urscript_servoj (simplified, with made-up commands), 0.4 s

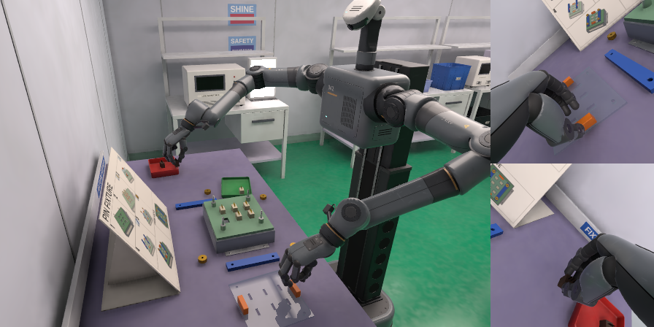R joints 61 70 -76 94 57 -39 45, 687 -286 961, 4 0 -100, 99 16 4, 11, tips 17 34 123, 25 61 124, 6 61 124, -13 42 57. L joints -8 88 -27 114 28 -24 59, 515 410 902, 13 -1 -99, -99 6 -13, 24, tips 17 -27 124, 25 -67 124, 6 -67 124, -13 -41 66. Torso joints 708. Camera 862 953 1521, -32 -84 -43, -93 36 0
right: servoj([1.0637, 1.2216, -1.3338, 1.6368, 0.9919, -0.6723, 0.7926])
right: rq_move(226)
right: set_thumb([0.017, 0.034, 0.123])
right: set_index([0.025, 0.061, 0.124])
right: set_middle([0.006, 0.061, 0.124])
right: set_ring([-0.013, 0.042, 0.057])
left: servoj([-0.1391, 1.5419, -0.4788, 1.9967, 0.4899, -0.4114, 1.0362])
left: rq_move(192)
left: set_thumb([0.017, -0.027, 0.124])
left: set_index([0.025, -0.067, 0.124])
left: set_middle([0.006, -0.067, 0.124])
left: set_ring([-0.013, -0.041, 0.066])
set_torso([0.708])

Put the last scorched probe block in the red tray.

right: servoj([1.0392, 1.2007, -1.3376, 1.3661, 1.3400, -0.5286, 0.3213])
right: rq_move(255)
right: set_thumb([0.019, 0.048, 0.118])
right: set_index([0.024, 0.054, 0.122])
right: set_middle([0.006, 0.055, 0.122])
left: servoj([-0.1382, 1.5412, -0.4799, 1.9961, 0.4902, -0.4116, 1.0353])
left: set_middle([0.006, -0.067, 0.125])
